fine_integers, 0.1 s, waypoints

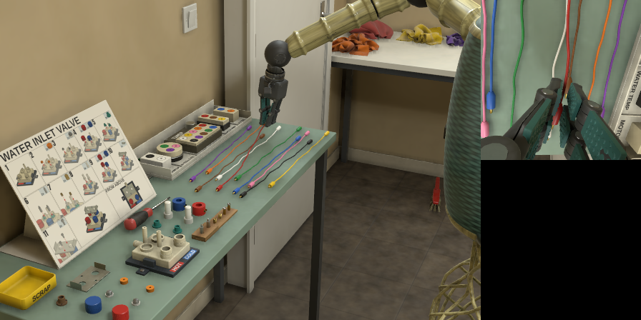R 838 -434 70, 15 -2 -99, 98 -16 15, 10. Base. Camera -23 1583 906, 39 -82 -41, -90 -43 0
83785,-43383,7028,23034,19646,1470,992,0,0,0

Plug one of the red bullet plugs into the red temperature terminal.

86082,-43381,8256,23869,16490,2860,38,3,0,0
